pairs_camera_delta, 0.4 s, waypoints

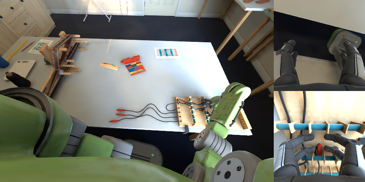R 488 133 756, 0 51 86, -1 86 -51, 23, tips 18 -19 131, 18 19 131, -18 20 131, -18 -19 130. L -470 236 613, 0 51 86, 99 -13 7, 126, tips 18 74 147, 18 -74 147, -18 -74 147, -18 74 147. Base. Camera 1469, 0 -51 -86

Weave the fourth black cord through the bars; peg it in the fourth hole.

R: position x=+0 y=+0 z=+0 rotation rx=+0.1 ry=+0.0 rz=-0.1 grip=-10 thumb thumb_x=+0 thumb_y=+7 thumb_z=+0 index index_x=+0 index_y=-5 index_z=+0 middle middle_x=+0 middle_y=-5 middle_z=+0 ring ring_x=+0 ring_y=+4 ring_z=+1 | L: position x=-1 y=+0 z=+0 rotation rx=+0.2 ry=+0.5 rz=+0.5 | base forward=+0 left=+0 turn_left=+0.0
